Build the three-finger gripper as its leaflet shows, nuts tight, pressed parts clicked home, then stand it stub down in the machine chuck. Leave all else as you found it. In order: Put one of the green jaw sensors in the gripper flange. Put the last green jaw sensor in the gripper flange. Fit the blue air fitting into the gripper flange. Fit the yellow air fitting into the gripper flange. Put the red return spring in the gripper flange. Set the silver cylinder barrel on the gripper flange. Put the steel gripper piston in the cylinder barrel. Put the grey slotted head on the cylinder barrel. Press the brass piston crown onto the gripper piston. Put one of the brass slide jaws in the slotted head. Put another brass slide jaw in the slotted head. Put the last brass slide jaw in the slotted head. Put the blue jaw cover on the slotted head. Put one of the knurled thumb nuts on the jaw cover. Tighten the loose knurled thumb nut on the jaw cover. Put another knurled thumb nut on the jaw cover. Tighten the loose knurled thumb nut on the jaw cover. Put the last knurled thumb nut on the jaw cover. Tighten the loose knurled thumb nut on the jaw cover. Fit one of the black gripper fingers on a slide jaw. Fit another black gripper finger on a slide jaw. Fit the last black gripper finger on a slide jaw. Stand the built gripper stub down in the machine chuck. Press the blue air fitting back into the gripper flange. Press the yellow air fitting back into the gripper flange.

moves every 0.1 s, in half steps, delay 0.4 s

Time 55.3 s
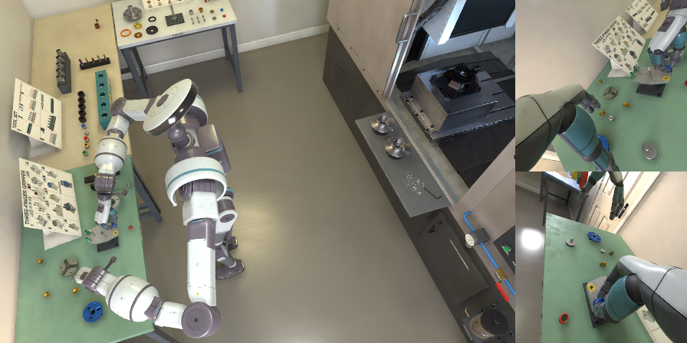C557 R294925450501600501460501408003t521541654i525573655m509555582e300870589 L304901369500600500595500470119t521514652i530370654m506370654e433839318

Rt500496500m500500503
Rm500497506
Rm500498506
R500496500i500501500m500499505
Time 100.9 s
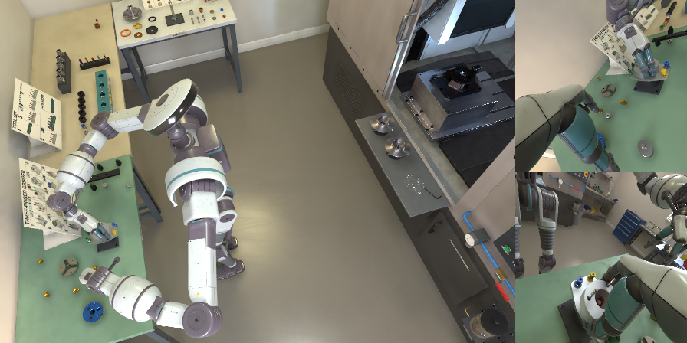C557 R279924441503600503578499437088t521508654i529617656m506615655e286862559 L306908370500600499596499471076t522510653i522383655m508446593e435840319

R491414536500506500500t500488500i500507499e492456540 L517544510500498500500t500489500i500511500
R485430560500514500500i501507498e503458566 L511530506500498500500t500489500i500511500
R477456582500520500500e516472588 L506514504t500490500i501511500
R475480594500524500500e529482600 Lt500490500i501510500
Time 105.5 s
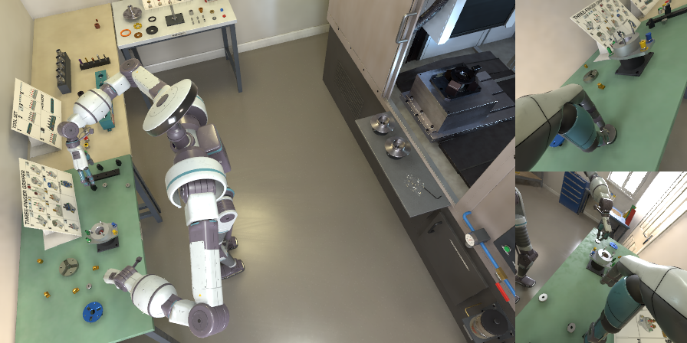C557 R261902512500600501522501402106t521493654i530617657m506622655e317838627 L316940380500600500597500477002t521459654i524428655m509446593e437852322

Ri500505498 L500496500
Ri501505498 L500488500m500500496
Ri501505498 L499474503t501492498m500500496
Ri501505498 L497460508m500500496
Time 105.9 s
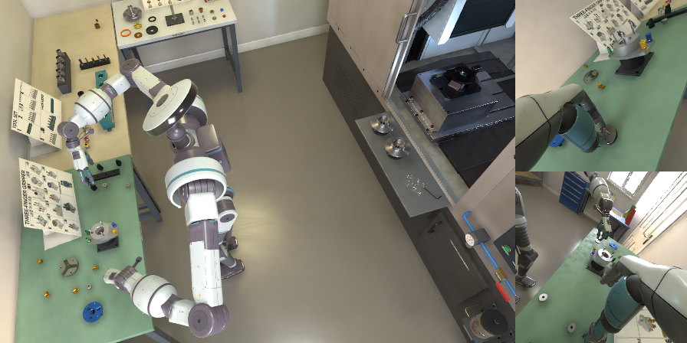C557 R261902512500600501522501402106t521493654i529617657m506622655e317838627 L315940380500600500597500477000t521458653i525430655m509446592e437852322

Ri500505498 L484438526m500500496
Ri500505498 L473424545
Ri500506498 L461428565m500500496
Ri500506498 L455440576e434550513
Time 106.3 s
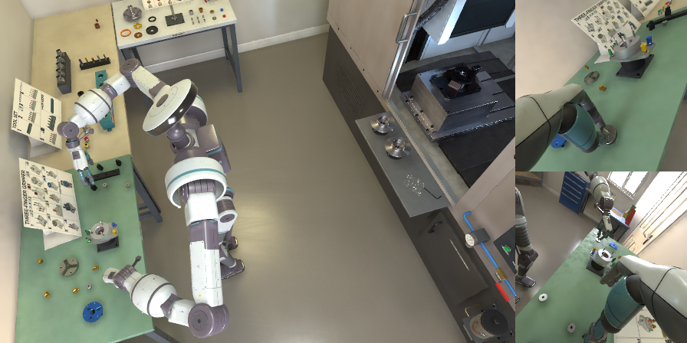C557 R261902512500600501522501402106t521493654i530617657m506622655e317838627 L315936380500600500597500477000t521457653i524430655m509446586e438850322

Ri500506498 L451446582
Ri500505498 L448446581m500499498
Ri500505498 L451450582
Ri500505498 L451448582500498500500
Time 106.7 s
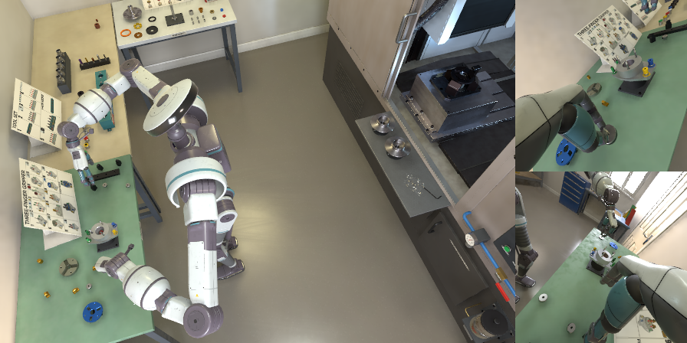C557 R261901512500600501522501402106t521493654i530617657m506622655e317838627 L309922391500600500597500477000t521457653i524430655m509446582e432853322

Ri500506498 L451448582
Ri500506498 L451448582
Ri500506498 L451450582
Ri501505498 L451456582e393524550
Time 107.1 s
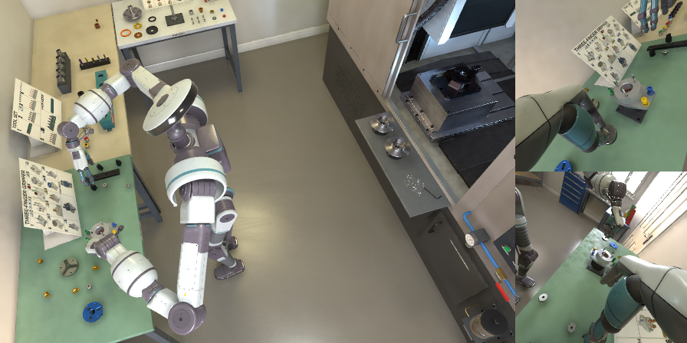C557 R261902512500600501522501402106t521493654i529617657m506622655e317838626 L299911408500600500597500477000t521457653i524430655m509445579e415866327

Ri501505498 L451480582e403524554
Ri500505498 L453510577e421530555
Ri500505498 L468542554
Ri500505498 L485560528
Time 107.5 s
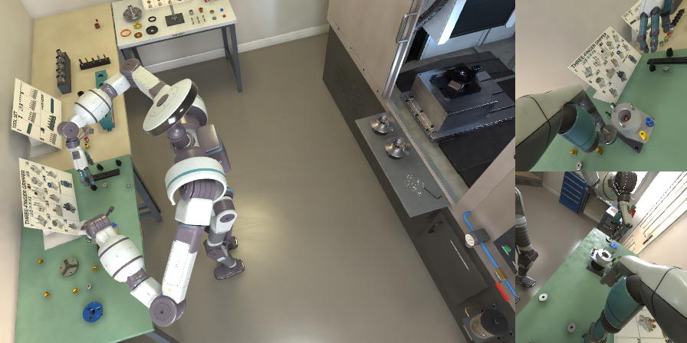C557 R261902512500600501522501402106t521493654i529617657m506622655e317838626 L288901425500600500597500477000t521457653i524430655m509445579e393875336

Ri500505498 L499554507
Ri500506498 L502536499
Ri500506498 L501518497
Ri500506498 L500508500
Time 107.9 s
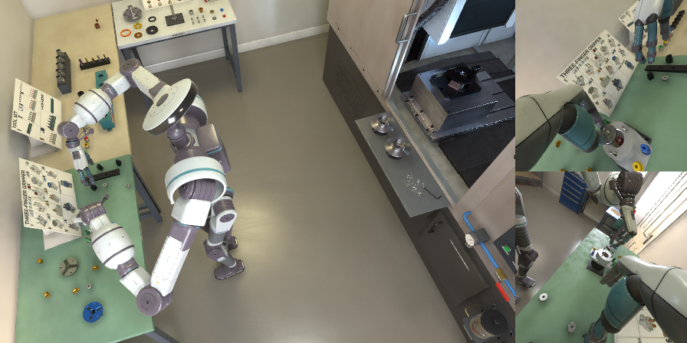C557 R261902513500600501522501402106t521493654i529617657m506622655e317838626 L280905439501600500597499477000t521457653i524430655m509445579e376881347

Ri501505498
Ri501505498
Ri500505498
Ri500506498 L499500498502502499500
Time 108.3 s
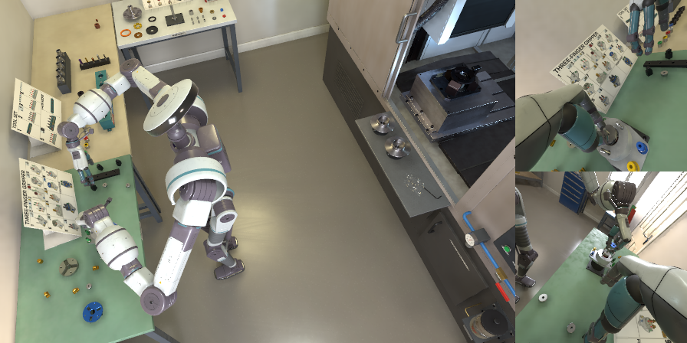C557 R261901512500600501522501402106t521493654i529617657m506622655e317838626 L280912439500600500597500477000t521457653i524430655m509445579e379885349

Ri500506498 L497502499501502497500
Ri500506498 L497506499
Ri500505498 L498506501
Ri500505498 L500506500
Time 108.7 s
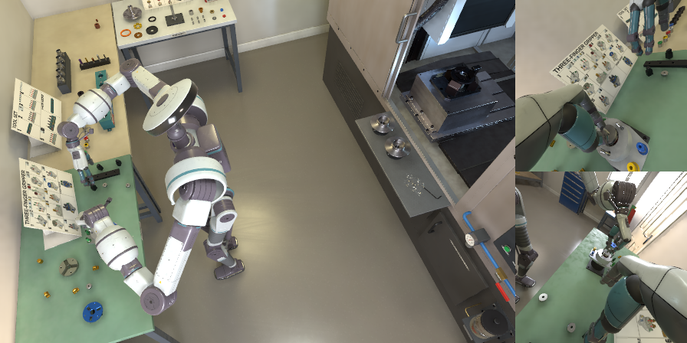C557 R261902513500600501522501402106t521493654i530617657m506622655e317838627 L280912439500600500597500477000t521457653i524430655m509445579e379885349

Ri500505498 L500506500
Ri501505498 L500506500
Ri501505498 L500506500
Ri501505498 L500508500
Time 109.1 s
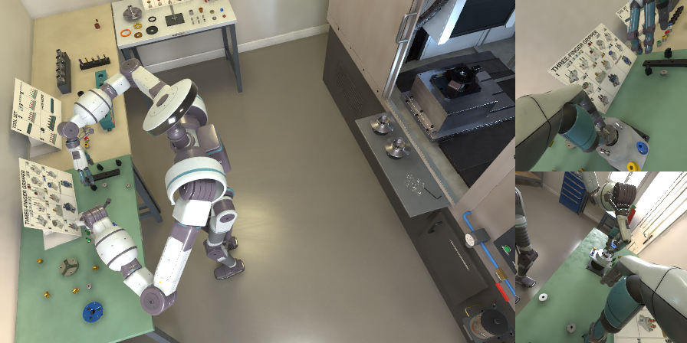C557 R261902512500600501522501402106t521493654i529617657m506622655e317838626 L279913439501600500597499477000t521457653i524430655m509445579e379885349

Ri500506498 L500512500
Ri500506498 L500512500
Ri500506498 L500510500
Ri500505498 L500508500
